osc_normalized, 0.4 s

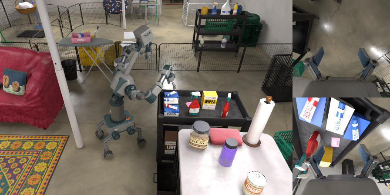R 468 -397 957, 27 1 -96, 0 100 1, 96. L 514 241 935, 0 0 -100, 0 100 0, 96. Base. Camera -496 -1869 2086, 34 73 -59, 91 -42 0

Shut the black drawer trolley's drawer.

[0.000, -0.019, -0.007, 0.004, 0.000, 0.000, -1.00, 0.000, -0.016, 0.005, 0.004, 0.000, 0.000, -1.00, 0.018, -0.660, -0.351]
